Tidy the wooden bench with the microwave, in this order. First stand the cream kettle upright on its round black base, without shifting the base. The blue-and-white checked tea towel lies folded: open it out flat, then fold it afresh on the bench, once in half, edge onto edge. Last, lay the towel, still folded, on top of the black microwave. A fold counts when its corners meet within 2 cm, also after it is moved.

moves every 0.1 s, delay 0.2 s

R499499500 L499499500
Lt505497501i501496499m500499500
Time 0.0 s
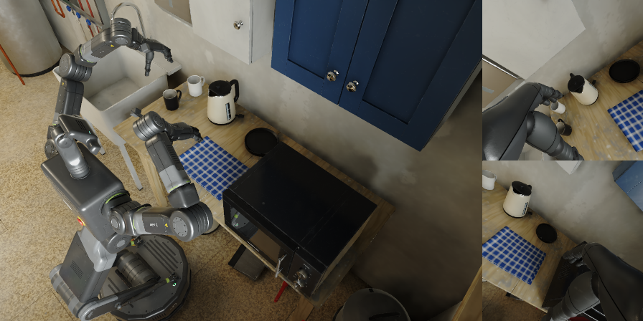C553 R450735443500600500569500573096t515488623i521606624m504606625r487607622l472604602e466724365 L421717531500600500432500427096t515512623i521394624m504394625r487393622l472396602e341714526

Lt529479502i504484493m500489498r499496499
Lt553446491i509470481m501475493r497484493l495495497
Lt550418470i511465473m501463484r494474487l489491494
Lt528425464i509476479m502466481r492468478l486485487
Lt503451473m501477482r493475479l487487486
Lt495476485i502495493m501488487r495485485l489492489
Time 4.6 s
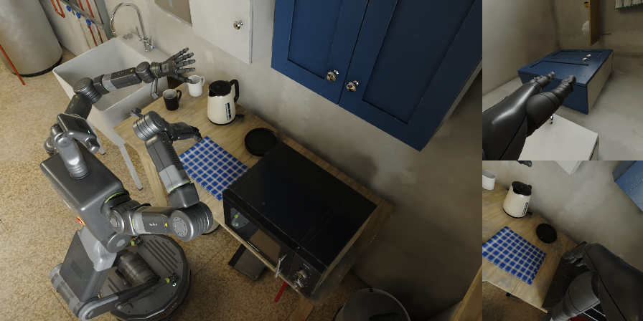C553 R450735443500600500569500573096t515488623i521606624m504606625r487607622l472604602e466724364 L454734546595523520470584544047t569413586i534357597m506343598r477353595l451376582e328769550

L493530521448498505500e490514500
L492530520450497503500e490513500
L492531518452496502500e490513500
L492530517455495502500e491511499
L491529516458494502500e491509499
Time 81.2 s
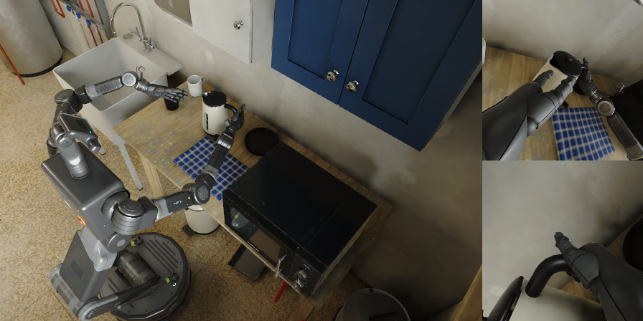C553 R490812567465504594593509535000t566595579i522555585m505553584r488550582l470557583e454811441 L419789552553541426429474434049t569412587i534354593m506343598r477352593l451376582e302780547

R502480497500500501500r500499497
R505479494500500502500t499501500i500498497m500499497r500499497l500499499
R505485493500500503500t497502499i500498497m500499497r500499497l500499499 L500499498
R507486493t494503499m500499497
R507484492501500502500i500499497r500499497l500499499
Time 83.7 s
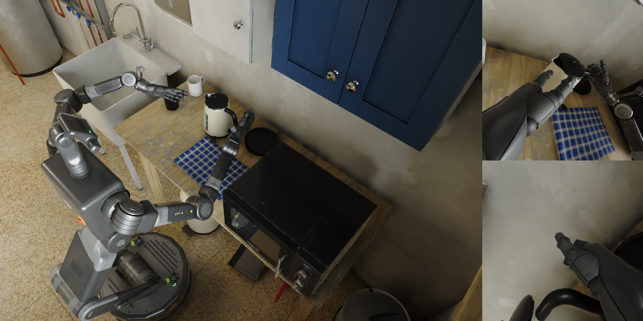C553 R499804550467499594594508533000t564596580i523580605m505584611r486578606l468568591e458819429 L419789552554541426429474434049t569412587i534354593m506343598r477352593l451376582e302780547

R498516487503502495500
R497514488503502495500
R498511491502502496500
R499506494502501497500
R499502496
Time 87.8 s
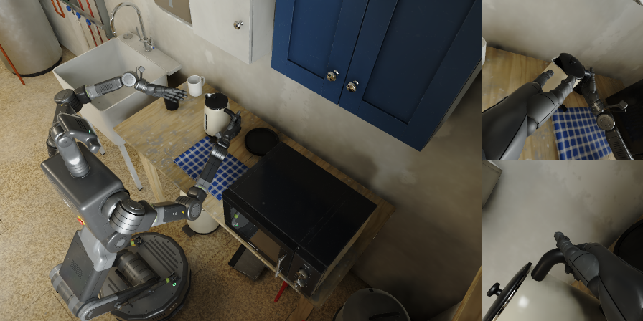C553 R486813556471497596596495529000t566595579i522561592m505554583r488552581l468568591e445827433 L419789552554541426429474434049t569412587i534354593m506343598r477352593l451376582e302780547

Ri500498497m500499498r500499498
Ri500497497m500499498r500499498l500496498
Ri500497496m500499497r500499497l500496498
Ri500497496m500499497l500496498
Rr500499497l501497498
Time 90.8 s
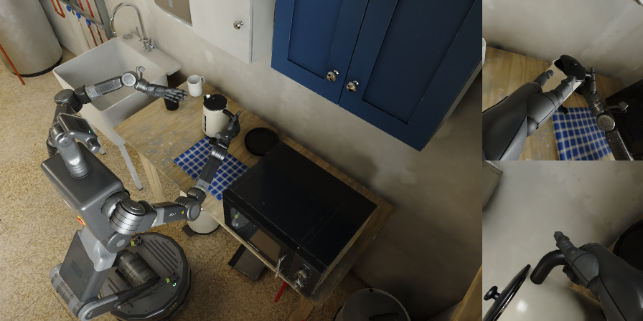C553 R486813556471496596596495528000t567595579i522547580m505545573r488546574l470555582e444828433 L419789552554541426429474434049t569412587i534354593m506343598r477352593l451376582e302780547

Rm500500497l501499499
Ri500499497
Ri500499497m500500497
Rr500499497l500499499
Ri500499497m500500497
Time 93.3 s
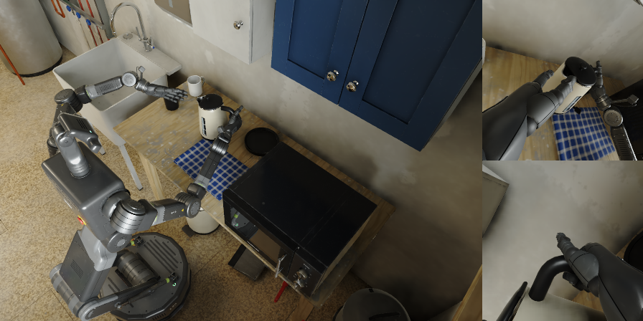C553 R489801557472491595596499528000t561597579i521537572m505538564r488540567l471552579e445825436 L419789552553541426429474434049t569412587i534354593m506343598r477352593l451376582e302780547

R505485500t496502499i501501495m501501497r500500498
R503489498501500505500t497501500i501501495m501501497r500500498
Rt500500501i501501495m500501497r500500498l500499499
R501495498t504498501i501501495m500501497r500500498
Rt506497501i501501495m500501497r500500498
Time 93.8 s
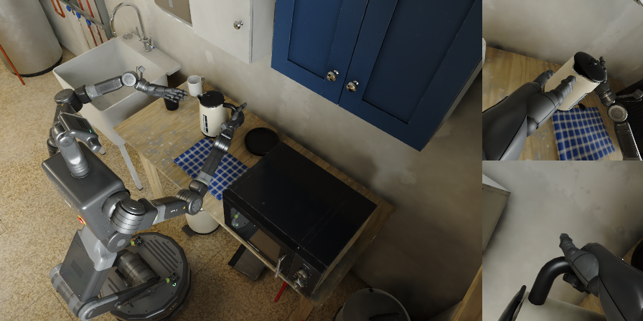C553 R492796557472488595596501528000t556599578i521535569m505537561r488539565l471552579e446823438 L419789552553541426429474434049t569412587i534354593m506343598r477352593l451376582e302780547

Rt506497501i501501495m501501497r500500498l500499499
R500496499499500504500i501501495m501501497r500500498
Ri501501495m501501497r500500498
Ri501502495m500501497r500500498l500499499
Ri501502495m500501497r500500498
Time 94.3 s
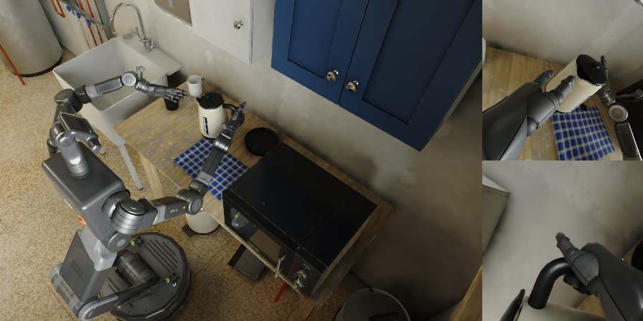C553 R492796557472488595596501528000t564596579i521533567m505536559r488538563l471552578e446823438 L419789552553541426429474434049t569412587i534354593m506343598r477352593l451376582e302780547

R502496498499501504500m500501497r500500498
R506496496499502504500r500500498l500499499
R511495494499504504500r500500498
R517493491499506503500r500501498
R522492488499509503500r500501498l500499499e497499504
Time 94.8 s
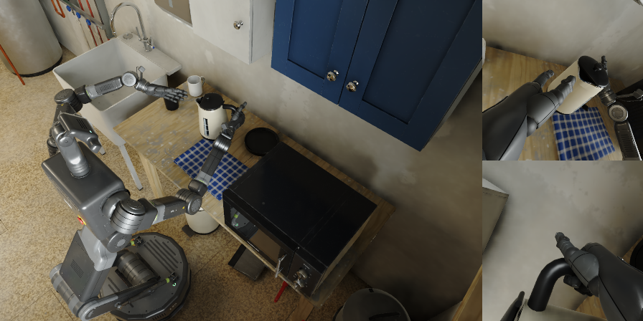C553 R493796557474488596596502527000t564596579i521533566m504535558r488537561l470552577e445823438 L419789552553541426429474434049t569412587i534354593m506343598r477352593l451376582e302780547

R527491486499511504500e498497505
R530491485499512504500r500501498
R530490485499512504500l501499499
R529492485499512504500r500501498e494494510
R529491485499513504500e497493509
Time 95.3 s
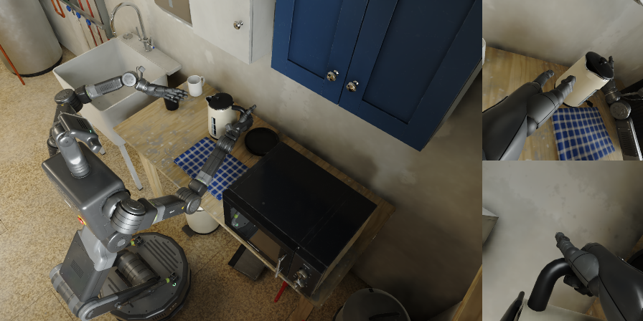C553 R506794551490489599599501510000t564596579i521533566m504535557r488537561l470551576e444823439 L419789552553541426429474434049t569412587i534354593m506343598r477352593l451376582e302780547

R529491485500512504500l500499499e497492510
R528493485500511505500e496491511
R528495485500511505500e498490510
R527496485500510504500l500499499e501489508
R526498484501509504500e502490507
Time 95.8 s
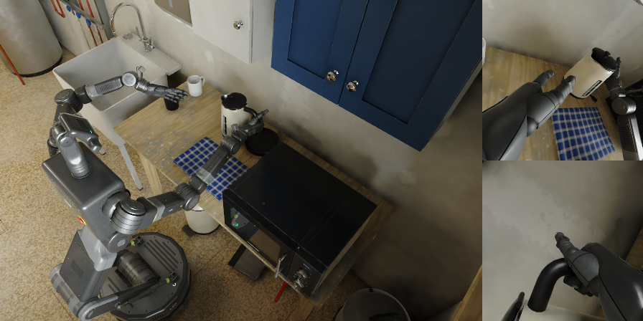C553 R522792544510490599599501490000t565596579i521533565m504535557r488537560l471551576e442821443 L419789552553541426429474434049t569412587i534354593m506343598r477352593l451376582e302780547

R527499484501509504500e502489506
R527500483501509504500l500499499e501488510
R527500484501509504500e498484513
R526500484501508504500m501502498
R525500485501508504500l500499499
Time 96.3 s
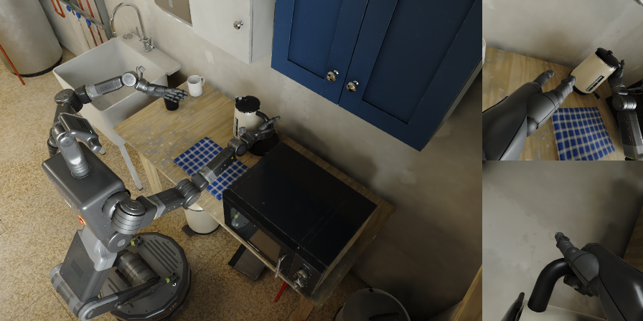C553 R538794536527490596596501473000t565596579i521532565m504535557r488537560l470551575e443816447 L419789552553541426429474434049t569412587i534354593m506343598r477352593l451376582e302780547

R521501487501507504500
R516502490501505504500r500501498
R511503493501504504500l500499499
R507503495
R502502498
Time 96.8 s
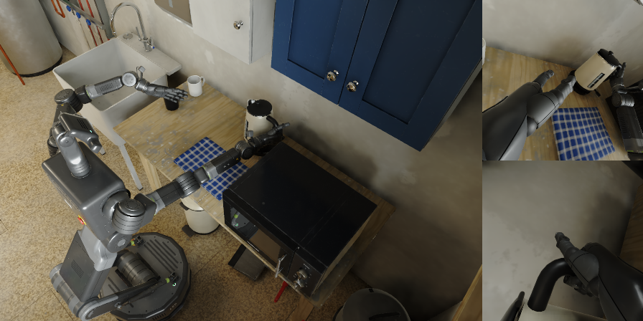C553 R548797530536490593593501464000t564596579i521533566m504535557r488537560l470551574e443810451 L419789552553541426429474434049t569412587i534354593m506343598r477352593l451376582e302780547

R501500498r500501497
R501498498
Rl501500499
Rr500501497
R500496498502500504500
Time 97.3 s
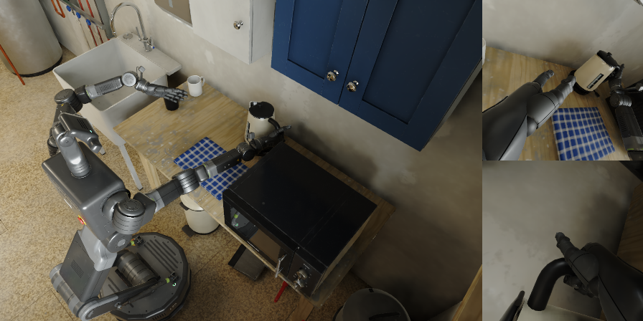C553 R550800530538490592593501462000t564596579i521532565m504535557r488536559l470551574e443807453 L419789552553541426429474434049t569412587i534354593m506343598r477352593l451376582e302780547

R500496498503500504500l500499499
hold
hold
R500496499502500504500l500499499
R501498499503500504500
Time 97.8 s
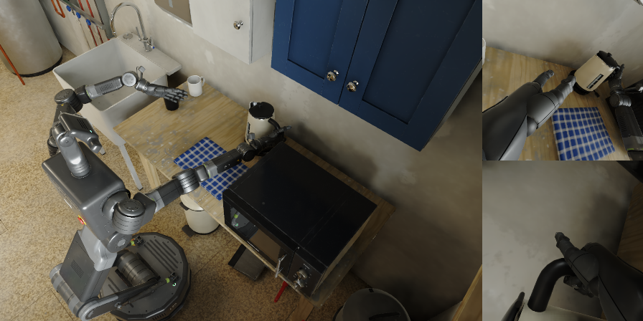C553 R550800530538489592593501462000t564596579i521532565m504535557r488536559l471551573e443807454 L419789552553541426429474434049t569412587i534354593m506343598r477352593l451376582e302780547

R502500500504500505500
R503501500504500505500l500499499
R504501500504500505500
R504501499504500505500
R503501499e511492498
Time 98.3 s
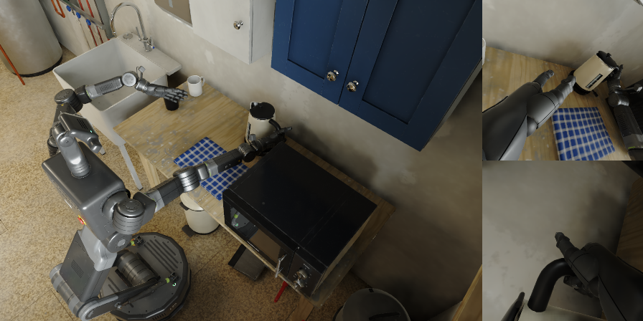C553 R551802530538487592593504462000t564596579i521532565m504535557r488536559l471551572e444804454 L419789552553541426429474434049t569412587i534354593m506343598r477352593l451376582e302780547

R501502499e510495497
R500503498e508497498
R499504498l500499499e506497500
R500503497e506497500
R500503498e506497500
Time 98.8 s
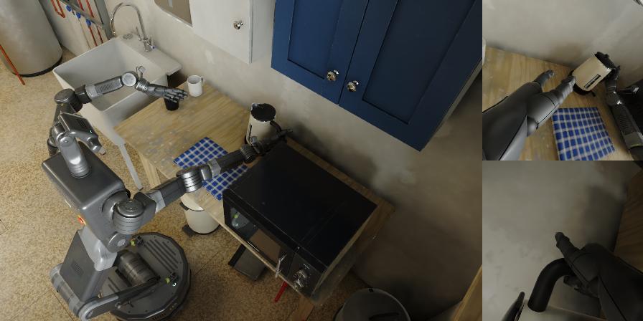C553 R552805531538486592593505463000t564596579i521532565m504535557r488536559l471551572e447802453 L419789552553541426429474434049t569412587i534354593m506343598r477352593l451376582e302780547

R499502498e506497500
R499502498e505497500
R499502498e504497501
Re502498502
Re501498503
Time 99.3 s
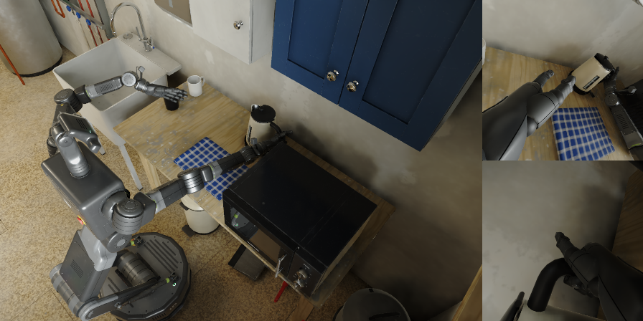C553 R552807530538485591593505463000t565596579i521532565m505535557r488536559l471550572e450802451 L419789552554541426429474434049t569412587i534354593m506343598r477352593l451376582e302780547

hold
hold
hold
R500503499500500499500i500503500m500501502r500500503l500500501
Ri500512520m500507526r501507523l500504509
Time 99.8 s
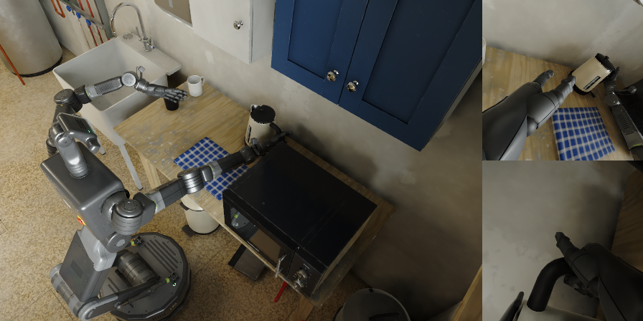C553 R552807530538485591593506463000t565596579i521532565m505535556r488536559l471550572e450802451 L419789552554541426429474434049t569412587i534354593m506343598r477352593l451376582e302780547

Ri501534536m500528547r499530543l499513516
Ri502546536m500544548r499536538l499513515
Ri502543520m500545530r498533523l498516510
Ri501521506m500524510r499519507l498509504
Rm500511502r499509503
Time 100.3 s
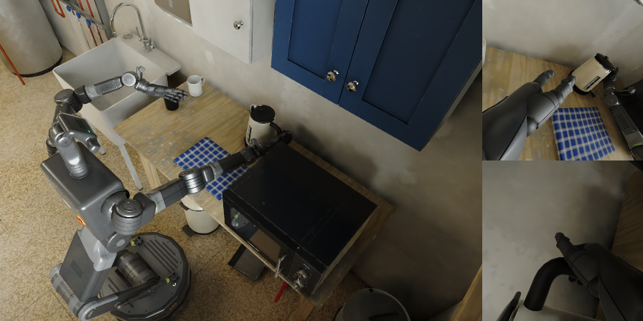C553 R552808530538485591593505463000t564596580i522569603m505566606r488565601l470562588e451801450 L419789552553541426429474434049t569412587i534354593m506343598r477352593l451376582e302780547

Ri500499500
hold
Rr500501500
R499499498
R498498498
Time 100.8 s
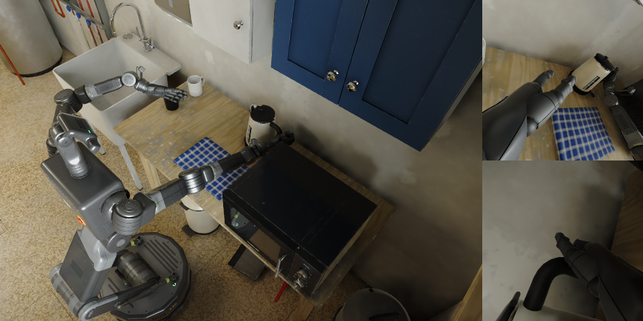C553 R552808530538485591593505463000t564596580i523581605m505584611r486578606l468569591e451801451 L419789552554541426429474434049t569412587i534354593m506343598r477352593l451376582e302780547

Rt501500500
R497498498
hold
R498498498
R498497498500501500500t499500501l500499500
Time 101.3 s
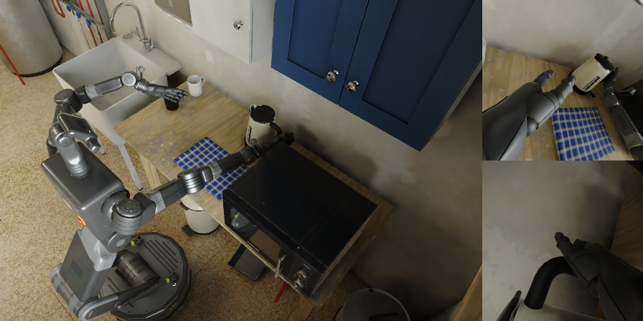C553 R551808530537485592593505463000t565596580i523581605m505584611r487578606l468569591e449803451 L419789552554541426429474434049t569412587i534354593m506343598r477352593l451376582e302780547

hold
R497498498e496506501
Rt501499500
R497499498t500500499
hold
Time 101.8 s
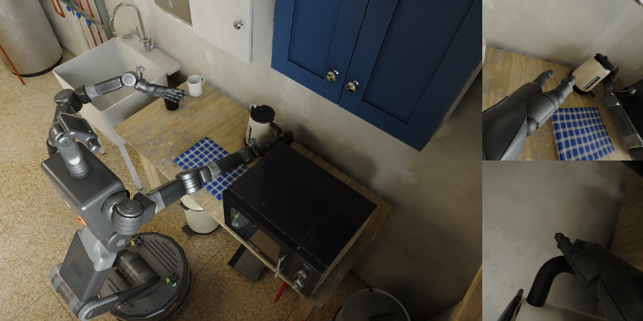C553 R551808530538485591592505462000t564596580i523581605m505584611r487578606l468568591e448804452 L419789552553541426429474434049t569412587i534354593m506343598r477352593l451376582e302780547

R497498498
hold
R498498499
Rl500500501
hold
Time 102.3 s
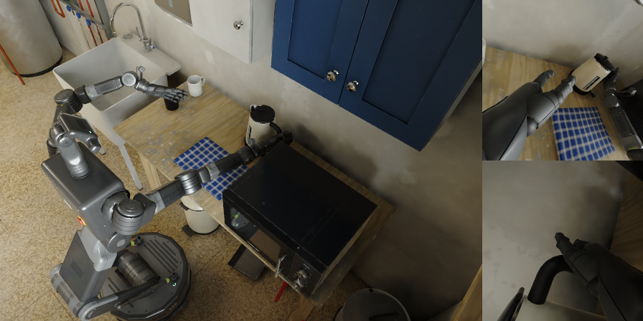C553 R550807530538485591593505462000t564596580i523581605m505584611r487578606l468568591e446806452 L419789552553541426429474434049t569412587i534354593m506343598r477352593l451376582e302780547

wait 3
Rl501499499
hold
hold
R500498497
R501498495
R503498492l499500500
R505497490
R506489489
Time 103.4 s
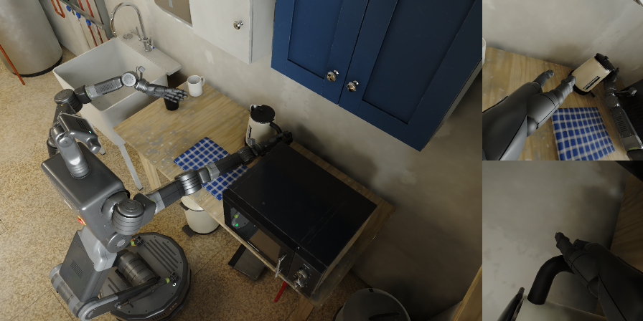C553 R550807530538485591593505463000t564596580i523581605m505584611r487578606l469568591e446806452 L419789552554541426429474434049t569412587i534354593m506343598r477352593l451376582e302780547

R505479490
R501467492
R498458494
R497452496
R497452495e502497501
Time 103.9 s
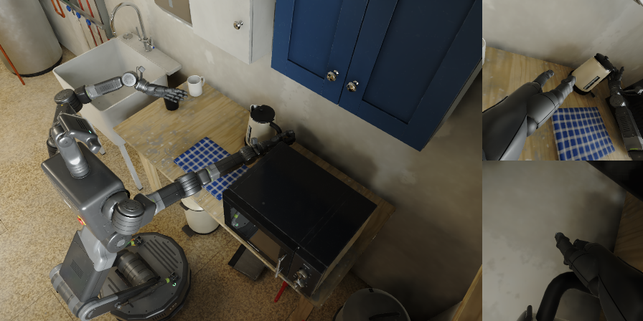C553 R552800526538485591592506462000t564596580i523581605m505584611r487578606l468568591e445809451 L419789552553541426429474434049t569412587i534354593m506343598r477352593l451376582e302780547

R493455492498499499500e506505493
R486463488495499498500e508515484
R474473485492497496500e509527472
R462482481488496495500e512534460
R453489479485495494500e517533450
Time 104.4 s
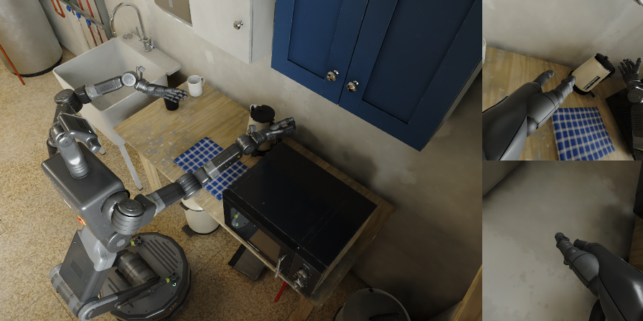C553 R549778523537488592593503463000t564596580i523581605m505584611r487578606l468568591e446811449 L419789552553541426429474434049t569412587i534354593m506343598r477352593l451376582e302780547

R449492478483494493500e523525444
R449495478483494493500e523516447
R449496478482493493500e513512461
R450495479482493493500e506509473
R452495478483494492500e506506477
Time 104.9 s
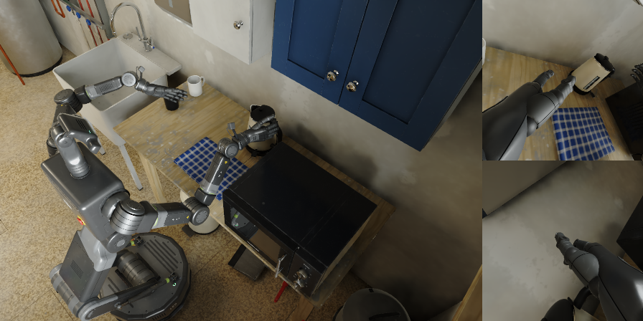C553 R526773513531509595595485471000t564596580i523581605m505584611r487578606l468568591e454825425 L419789552554541426429474434049t569412587i534354593m506343598r477352593l451376582e302780547

R458500477483494492500e510503475
R467506477482494493500e511501473
R479515477482494493500e511499469
R488520477482494493500e511499465
R492525478483494493500e510499463
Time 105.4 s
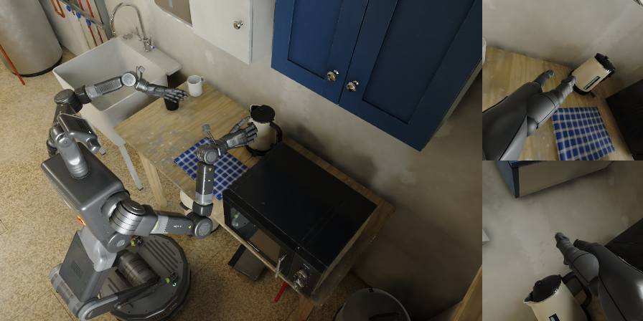C553 R503774503524534591594468488000t564596580i523581605m505584611r487578606l468568591e458828412 L419789552553541426429474434049t569412587i534354593m506343598r477352593l451376582e302780547

R493525479483495493500
R493526479483495493500
R492527478483494493500
R491527479483494493500
R491527479483495493500
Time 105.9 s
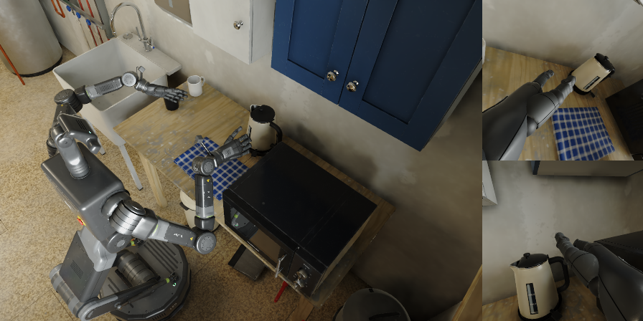C553 R497788492521557579589455508000t564596580i523581605m505584611r487578606l468568591e462827395 L419789552553541426429474434049t569412587i534354593m506343598r477352593l451376582e302780547

R492527480483495493500
R492526480483495493500
R492526480483495493500e505487471
R491527479482495494500
R491528479482495494500
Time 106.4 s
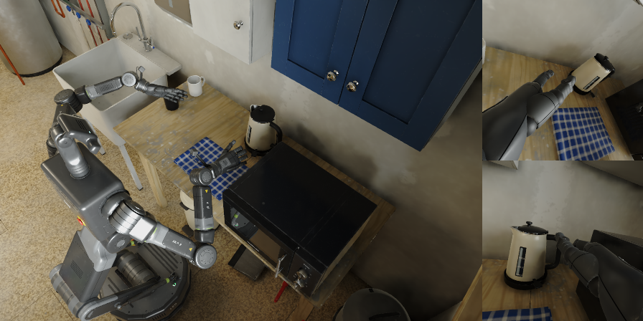C553 R493803481523576561581450530000t564596580i523581605m505584611r487578606l468568591e464824379 L419789552553541426429474434049t569412587i534354593m506343598r477352593l451376582e302780547

R491528480483494494500
R491526482484495493500
R492524483485495494500
R494519486488497496500
R496512491492498497500
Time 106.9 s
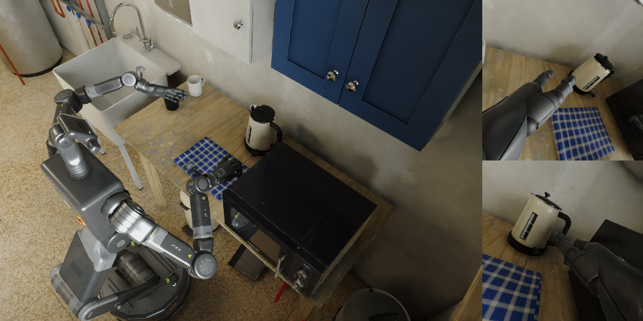C553 R489818470528588538572454552000t564596580i523581605m505584611r487578606l468568591e465818366 L419789552553541426429474434049t569412587i534354593m506343598r477352593l451376582e302780547

R498505495
R499501498
hold
hold
hold
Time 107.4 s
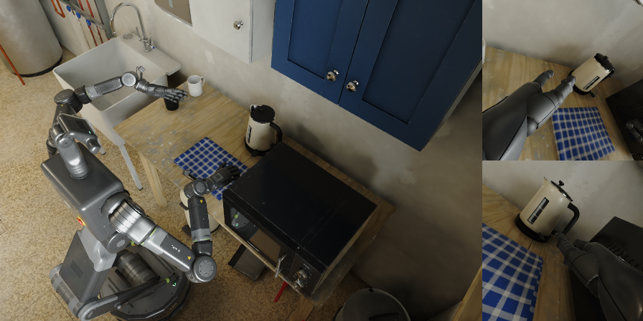C553 R487824466532591528568458560000t564596580i523581605m505584611r487578606l468568591e465817363 L419789552553541426429474434049t569412587i534354593m506343598r477352593l451376582e302780547

hold
R500500501
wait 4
Rt507491506i500502506m500501501
Rt512463524i499510516m500504504r500504505l501502503
Rt495432540i498521518m499514511r501513512l502511511
Rt457411538i498519512m499516511r501521514l503527513
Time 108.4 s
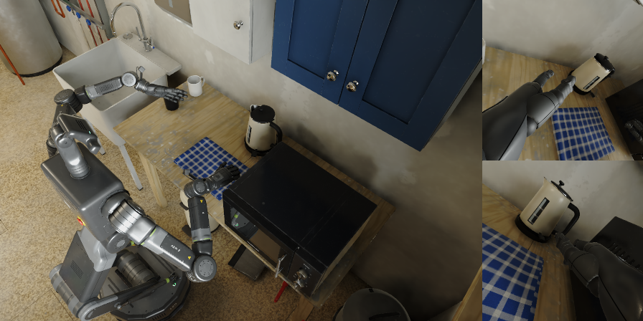C553 R488824466532591528568458560000t568591583i523582609m505585612r487579606l468568591e465817363 L419789552553541426429474434049t569412587i534354593m506343598r477352593l451376582e302780547

Rt443427522i499513504m499515509r501519510l503532507
Rt458456504m500508503r500515504l502524499
Rt482480497m500505501l501508498
Rt491492498m500502500l501501499
hold
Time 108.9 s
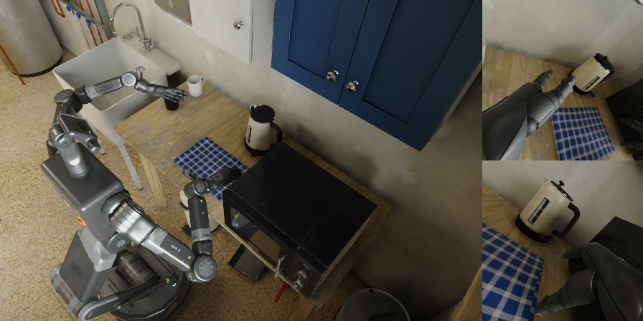C553 R488824466532591528568458560095t524495625i521606624m504604625r487603622l471603603e465817363 L419789552553541426429474434049t569412587i534354593m506343598r477352593l451376582e302780547

Lt504510506i498504506m500502502
Lt503539524i493516518m499511511r502506507l501501502
Lt480571537i490526524m498530522r505513514l506503506
Lt449585530i489534524m498543523r509531524l512509513
Lt449560515m499535514r508532520l516516517
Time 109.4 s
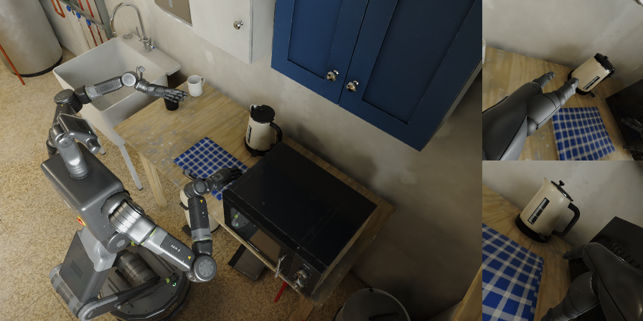C553 R488824466532591528568458560096t516488623i521604625m504606625r487607622l473601604e465817363 L419789552553541426429474434056t572424595i532359600m506347602r477353595l451376582e302780547

Lt464531501i497515507m500519506r505519511l514516514
Lt486515496m500508501r502513505l509511508
Lt493508498m500504501l505504503
Ll503502502
R499499499t500510501i500495500m500494500r500495500l499495503 L501500497501501500500t498492501i500510501m500506500r500507500l502504502
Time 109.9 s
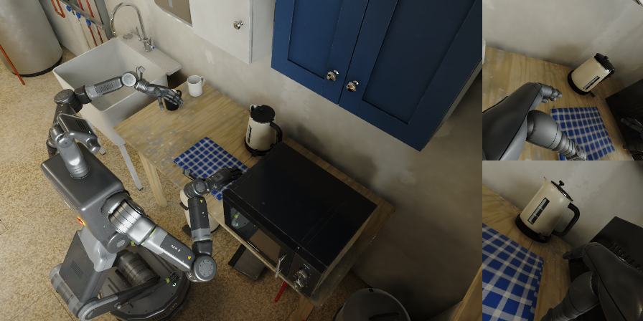C553 R488824466532591528568458560096t515488623i521604625m504606625r487607622l473601604e465817363 L419789552553541426429474434096t519507625i521393624m504391625r487387620l469395601e302780547

R499500499t500515501i500489500m500489500r500489500l500490505 L504502493503504499500t499488501m500511500r500511500l501508504
R499501498501501501500t499515501i500489500m500487500r500488500l500489505 L509506486506508498500t499493501i500508501m500512500r500512500l500507504
R499502496502501501500t499513500i500493499m500488500r500489500l500489502 L515510477511513497500t500496500i500506500m500505500r500505500
R498503495502502501500t500514500i500492499m500488500r500488500l500489501 L519513470514516497500t500497500m500505500r500504500l500504502
R498504495502502502500t500513500i500488500m500488500r500488500l500491500 L521514465516519496500t500493501i500505501m500501500
